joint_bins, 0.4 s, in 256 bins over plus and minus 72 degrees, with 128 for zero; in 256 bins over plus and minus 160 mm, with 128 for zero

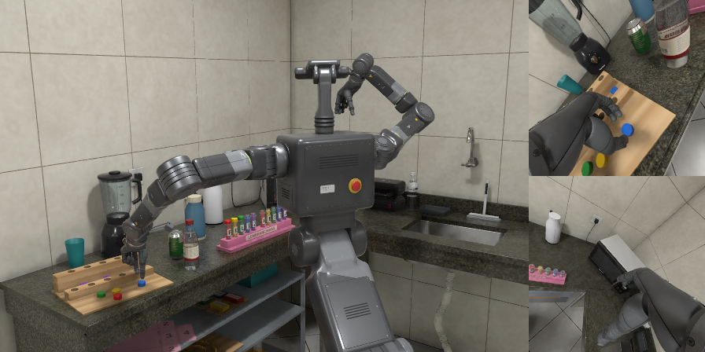R joints 126 64 -72 102 -88 106 -142, 390 -328 540, 0 0 -100, 100 0 0, 96, tips 15 -12 123, 21 106 124, 4 106 125, -13 107 122, -28 104 102. L joints 85 120 -122 104 109 -20 -36, 196 582 55, 0 -1 -100, -100 -2 0, 34, tips 15 -22 125, 24 -71 125, 7 -71 126, -10 -41 66, -21 -40 59. Torso joints 330. Base. Camera -1383 804 681, 90 -39 -19, -40 -92 -1

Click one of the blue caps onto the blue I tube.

128 128 128 128 128 128 128 255 128 128 128 128 128 128 128 128 128 128 128 128 128 128 128 130 127 125 127 129 130 127 90 128 128 128 128 128 128 128 128 128 128 128 128 128 128 128 128 128 128 128
